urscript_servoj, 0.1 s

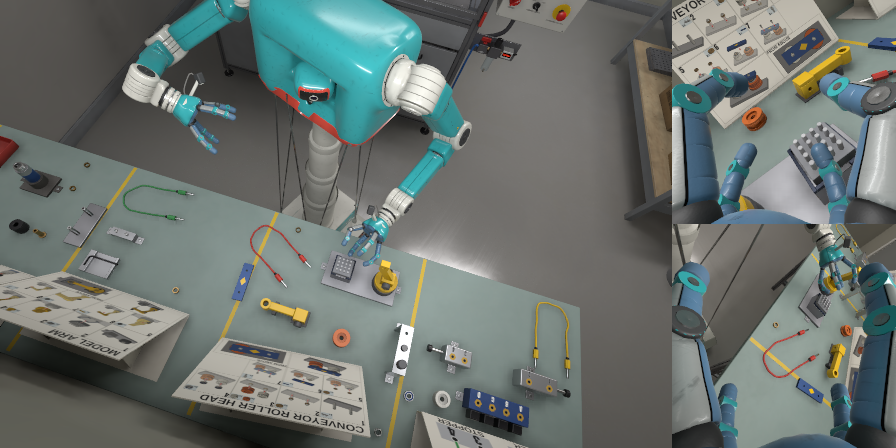R joints 41 42 -30 108 114 -84 34, 343 -96 322, -41 76 -51, 89 46 -3, 126, tips 0 -73 123, 72 0 123, 0 72 123, -72 0 123. L joints -42 20 -2 122 12 3 117, 311 380 143, 99 0 -14, 4 -94 34, 73, tips 0 43 123, 43 0 123, 0 -43 123, -43 0 123. Torso joints 616. Base. Camera 674 501 1080, -38 -22 -90, -64 76 9
servoj([0.7119, 0.7287, -0.5296, 1.8834, 1.9946, -1.4671, 0.5968]) # right
rq_move(0) # right
set_thumb([0.000, -0.073, 0.123]) # right
set_index([0.072, 0.000, 0.123]) # right
set_middle([0.000, 0.072, 0.123]) # right
set_ring([-0.072, 0.000, 0.123]) # right
servoj([-0.7260, 0.3549, -0.0285, 2.1237, 0.2122, 0.0449, 2.0366]) # left
rq_move(108) # left
set_thumb([0.000, 0.043, 0.123]) # left
set_index([0.043, 0.000, 0.123]) # left
set_middle([0.000, -0.043, 0.123]) # left
set_ring([-0.043, 0.000, 0.123]) # left
set_torso([0.616])
set_base([0.000, 0.000, 0.0000])

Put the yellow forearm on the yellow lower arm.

servoj([-0.6086, 0.4796, -0.0640, 2.1722, 0.1563, -0.1622, 1.9602]) # left
rq_move(109) # left
set_thumb([0.000, 0.042, 0.123]) # left
set_middle([0.000, -0.044, 0.123]) # left
set_base([0.000, 0.000, 0.0003])
